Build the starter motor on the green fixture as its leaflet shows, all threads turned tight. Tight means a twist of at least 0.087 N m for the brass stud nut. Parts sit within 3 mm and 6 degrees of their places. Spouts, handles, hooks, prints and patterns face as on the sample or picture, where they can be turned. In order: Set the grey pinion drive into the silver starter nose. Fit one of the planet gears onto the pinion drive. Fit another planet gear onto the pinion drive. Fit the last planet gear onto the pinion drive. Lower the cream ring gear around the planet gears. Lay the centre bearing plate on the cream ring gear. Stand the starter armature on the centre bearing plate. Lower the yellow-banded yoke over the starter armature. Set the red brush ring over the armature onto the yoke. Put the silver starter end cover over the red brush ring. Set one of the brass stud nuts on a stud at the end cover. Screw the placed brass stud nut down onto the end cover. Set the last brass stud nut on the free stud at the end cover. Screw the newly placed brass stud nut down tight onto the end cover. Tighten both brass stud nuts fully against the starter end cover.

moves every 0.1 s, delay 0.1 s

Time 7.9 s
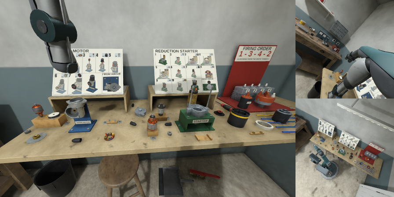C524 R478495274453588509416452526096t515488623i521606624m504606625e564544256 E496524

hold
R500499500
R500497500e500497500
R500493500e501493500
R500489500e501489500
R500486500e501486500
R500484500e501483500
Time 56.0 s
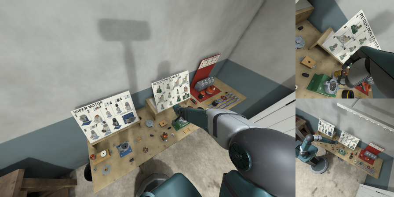C550 R558666345526596509468500595015t515526624i516567625m506544574e555548256 E562550

R461510477503483493500
R461510477503483493500
R461511477504483493500
R461511477504483493500
R461511477505483493500
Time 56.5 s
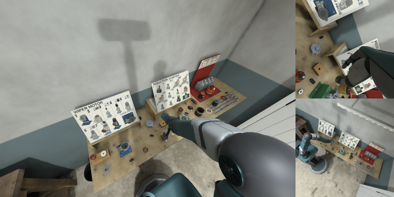C550 R539671334534591525441500581016t515525625i516568626m506544574e547547253 E562550

R461510476505483494500
R461511475505483494500
R461511475506483494500
R461512475507483495500
R461511475507483495500
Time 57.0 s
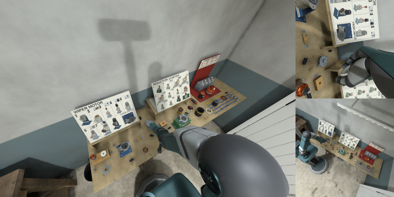C550 R520677322532583545419500558016t515525625i516568626m506544574e538549254 E562550

R460512475507483496500
R460512474507483496500
R459512473507483497500
R459512474507483497500
R462511475507484498500
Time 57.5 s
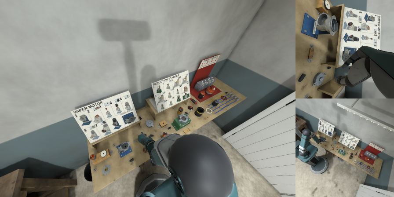C550 R500682310521574564405501531016t515525625i516568626m506544574e525554255 E562550

R466510477507486499500
R473508482505489499500
R481506488503493500500
R490503493502496500500
R496501497
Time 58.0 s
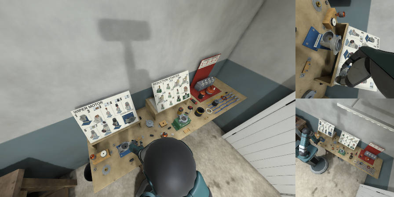C550 R488686302511568572401500515016t515525625i516568626m506544574e516559255 E562550

hold
hold
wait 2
B498500500
B491500500
B481500500
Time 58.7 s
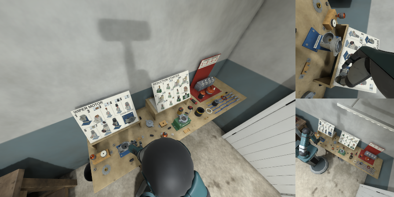C550 R487686302511568572401500514016t515525625i516568626m506544574e515559255 E562550

B470500500
B460500500
B451500500
B444500500
B438500500
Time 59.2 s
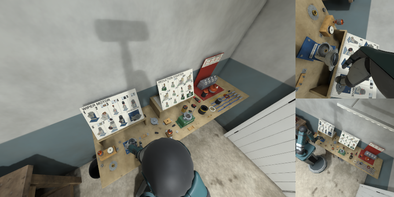C550 R487686302511568572401500514016t515525625i516568626m506544574e513559254 E562550

B433500500
B430500499
B428500499
B429500499
B430500500
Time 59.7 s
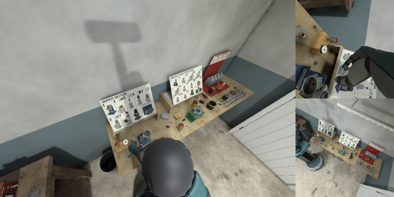C550 R487686302511568572401500514016t515525625i516568626m506544574e513559254 E562550

B434500500
B438500500
B445500500
B452500500
B462500500
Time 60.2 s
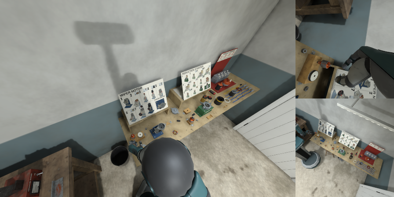C550 R487686302511568572401501515016t515525625i516568626m506544574e514559255 E562550

B471500500
B481500500
B491500500
hold
hold
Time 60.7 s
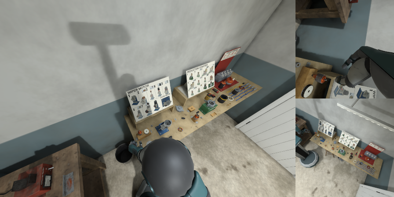C550 R488686302511568572401501515016t515525625i516568626m506544574e517559256 E562550

hold
hold
R498507500
R498516502
R497528503
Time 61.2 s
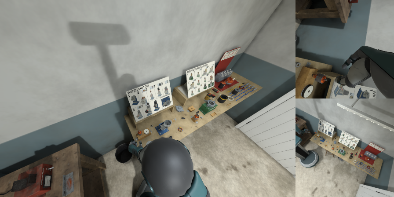C550 R487688302511568572401500514016t515525625i516568626m506544574e514562258 E562550

R497536502
R498541501
R499541500
R500541499
R500541499
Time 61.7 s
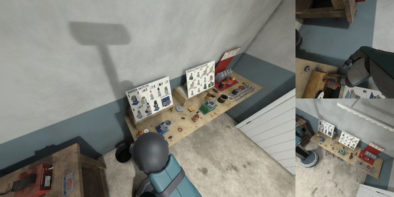C550 R486707303511568572401500514016t515525625i516568626m506544574e506582267 E562550

R500540499
R500538499
R499530499
R499521499
R499511499
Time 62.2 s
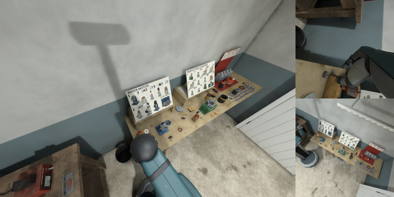C550 R486726303511568572401500514016t515525625i516568626m506544574e503600272 E562550

R500504499
hold
hold
R501503504500501500500
R503507509500502500500
R505512513500503500500
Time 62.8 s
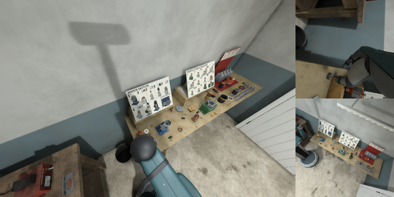C550 R486729304511568572401500515016t515525625i516568626m506544574e503603273 E562550

R506514515500504501500
R505514514
R503514511500502500500
R502512506
R501510502
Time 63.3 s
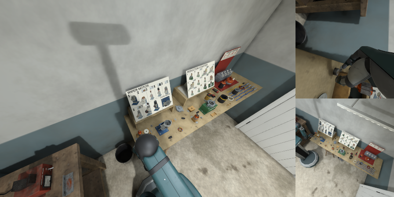C550 R488736311514568572402500520016t515525625i516568626m506544574e506610276 E562550

R501506500
hold
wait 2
Rt500507500i500494500
hold
Rt500506500i500494500
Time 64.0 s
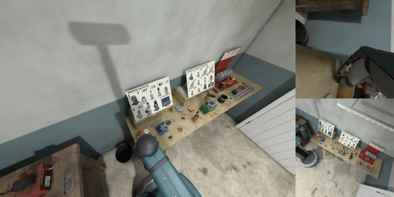C550 R489738311515568572402500520011t515528625i516566626m506544574e506611276 E562550

Rt500506500i500493500
Rt500502499i500497499
Rt500506498i501494498m500500498
Rt501509497i502491497m500500497
Ri501492497m500500497
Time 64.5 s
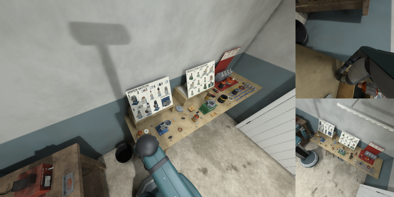C550 R489738311515568572402500520006t515532625i516562626m506544573e506611276 E562550

Ri501491497m500500497
Rm500500497
Ri501492498m500500497
hold
Rm500500497
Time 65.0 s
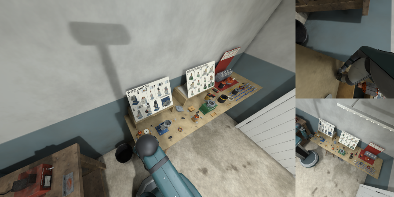C550 R489738311515568572402500520006t515532624i515561625m507544569e506611276 E562550

R500496499
R500490498
R499484493m500500497
R498481485500498500500
R496481481500497500500
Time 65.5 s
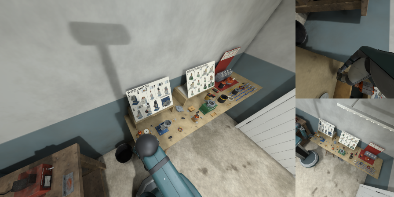C550 R488733309514568572402500519006t515532624i515561626m507544565e505606275 E562550

R496485483500497500500m500501498
R498490489500498500500
hold
R500499498
hold
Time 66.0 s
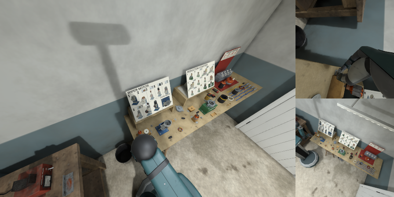C550 R487728303511568572401500515006t515532624i515561626m507545563e503601273 E562550

hold
hold
R500492500
R500483501
R500471501
R501461500
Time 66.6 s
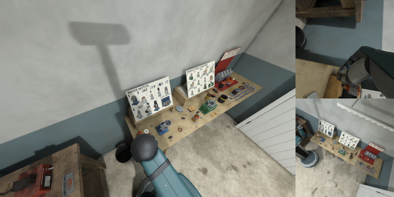C550 R487721303511568572401500516006t515532624i515561626m507545563e504595271 E562550

R501453500
R501451501
R505450503500501500500
R513453507500503500500
R526463515500507500500
